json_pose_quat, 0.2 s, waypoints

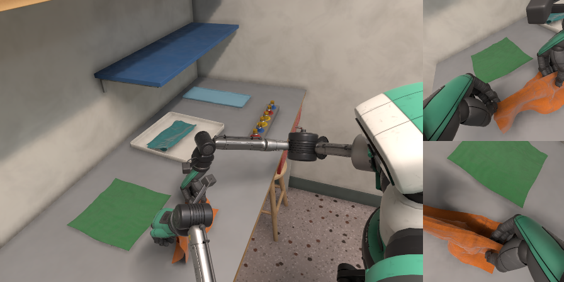R 614 -79 42, -44 15 -88, 90 2 -44, 10, tips 15 36 124, 21 60 125, 4 62 125, -13 56 122, -27 58 110. L 596 91 114, -2 -28 -96, -100 7 0, 0, tips 15 -52 119, 22 -59 125, 4 -56 125, -12 -52 122, -28 -54 109. Base. Camera 277 526 760, 35 -75 -56, -92 -40 -5
{"right": {"position": [0.614, -0.079, 0.042], "rotation": [0.216, -0.692, -0.680, 0.107], "gripper": 0.010, "thumb": [0.015, 0.036, 0.124], "index": [0.021, 0.060, 0.125], "middle": [0.004, 0.062, 0.125], "ring": [-0.013, 0.056, 0.122], "little": [-0.027, 0.058, 0.110]}, "left": {"position": [0.596, 0.091, 0.114], "rotation": [0.101, 0.675, -0.725, 0.098], "gripper": 0.000, "thumb": [0.015, -0.052, 0.119], "index": [0.022, -0.059, 0.125], "middle": [0.004, -0.056, 0.125], "ring": [-0.012, -0.052, 0.122], "little": [-0.028, -0.054, 0.109]}, "base": [0.000, 0.000, 0.000]}

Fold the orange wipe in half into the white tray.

{"right": {"position": [0.602, -0.079, 0.042], "rotation": [0.211, -0.697, -0.678, 0.104], "index": [0.021, 0.061, 0.125], "ring": [-0.013, 0.057, 0.122]}, "left": {"position": [0.590, 0.091, 0.113], "rotation": [0.096, 0.675, -0.725, 0.095], "thumb": [0.022, -0.086, 0.092], "index": [0.019, -0.030, 0.110], "middle": [0.005, -0.042, 0.118], "little": [-0.028, -0.055, 0.109]}}
